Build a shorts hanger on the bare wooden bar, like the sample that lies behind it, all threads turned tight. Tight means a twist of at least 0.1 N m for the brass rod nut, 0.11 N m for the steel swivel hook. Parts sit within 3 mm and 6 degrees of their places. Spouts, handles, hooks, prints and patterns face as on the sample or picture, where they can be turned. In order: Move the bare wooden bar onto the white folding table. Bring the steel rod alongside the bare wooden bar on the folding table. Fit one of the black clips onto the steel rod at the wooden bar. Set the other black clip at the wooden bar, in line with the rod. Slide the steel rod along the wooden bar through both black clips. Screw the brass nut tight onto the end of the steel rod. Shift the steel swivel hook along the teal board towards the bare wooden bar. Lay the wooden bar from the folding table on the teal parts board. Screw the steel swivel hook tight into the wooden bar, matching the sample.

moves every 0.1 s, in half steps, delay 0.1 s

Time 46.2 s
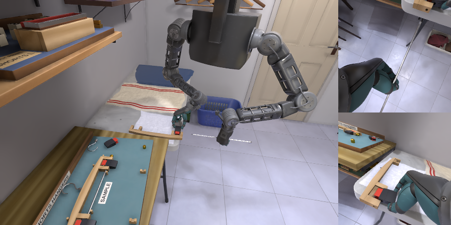C534 R519681481493594467401499516019t515524625i515571625m507544566r490542559e505628572 L588684462546565561544424548000t515457624i521446625m505448625r488451622e665610451

R499512498479500503500
R499512498479500503500
R499512498481500502500
R499508498486500502500
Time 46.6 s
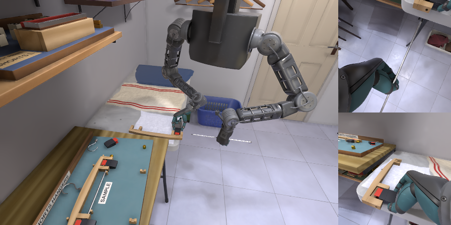C534 R519683480492588454401499516019t515524625i515571625m507544566r490542559e503627575 L588684462546565561544424548000t515457624i521446625m505448625r488451622e665610451

R499504498
hold
R501500497
hold
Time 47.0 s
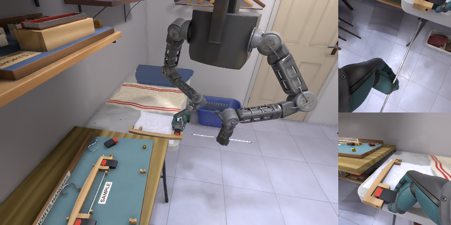C534 R519684479491587451401499516019t515524625i515571625m507544566r490542559e503627575 L588684462546565561544424548000t515457624i521446625m505448625r488451622e665610451

hold
L498500501
R499500498499500498500 L494500501
L489502501
R498500496498502496500 L483502501
